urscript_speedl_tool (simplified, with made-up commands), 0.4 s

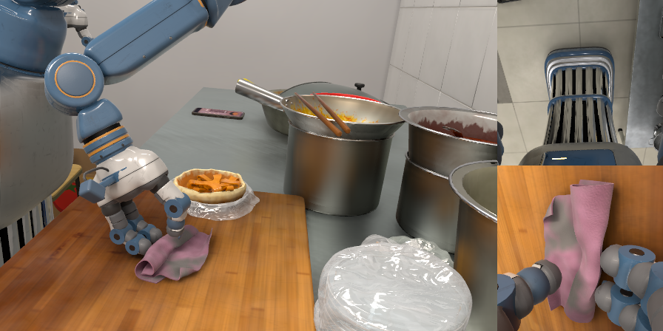R -100 295 544, 54 83 -16, -80 56 24, 25, tips 0 -25 116, 15 23 118, -15 22 117. L -487 150 1277, 0 100 0, 100 0 -8, 115, tips 0 72 116, 15 -71 117, -15 -71 117. Camera 360, 3 34 94, 100 -8 0

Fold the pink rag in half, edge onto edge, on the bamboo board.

right: speedl(in_tool([0.014, -0.014, -0.049, -0.32, 0.07, -0.02]), a=5)
right: rq_move(199)
right: set_thumb([0.000, 0.002, 0.000])
right: set_index([0.000, 0.000, 0.000])
right: set_middle([0.000, 0.000, 0.000])
left: speedl(in_tool([0.000, 0.000, 0.000, 0.00, 0.00, 0.00]), a=5)
left: rq_move(0)
left: set_thumb([0.000, 0.000, 0.000])
left: set_index([0.000, 0.000, 0.000])
left: set_middle([0.000, 0.000, 0.000])
